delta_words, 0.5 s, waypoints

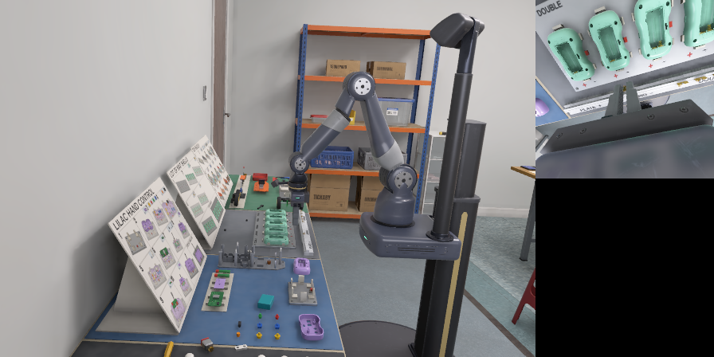R 125 528 1494, 0 100 0, 1 0 100, 9. Base. Camera 582, 1 24 97, 100 -4 0

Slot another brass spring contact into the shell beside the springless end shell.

R left 49 down 7 away 4 tipleft 1 close 1 B500500500
